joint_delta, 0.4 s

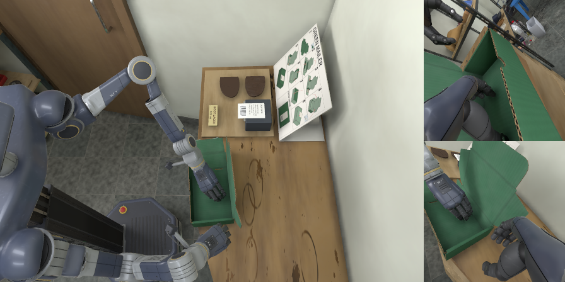R joints 9 33 1 99 32 -105 -19, 497 -162 996, -11 19 -98, 87 49 0, 45, tips 15 17 125, 21 77 125, 4 77 125, -12 77 121, -28 79 109. L joints 23 95 -136 87 59 0 11, 520 42 876, 36 1 -93, -16 99 -5, 81, tips 10 5 123, 16 -85 126, 4 -96 125, -12 -97 122, -28 -97 106. Torso joints 624. Base. Camera 564 -340 2022, -2 46 -89, 99 -11 -8

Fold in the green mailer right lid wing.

R497500529510448532627502t500499500i500501500m500501500r500501500l500502500 L480487477476504512503502t505496501i505490500m500500500r500500500l500500500 T499 B500500500
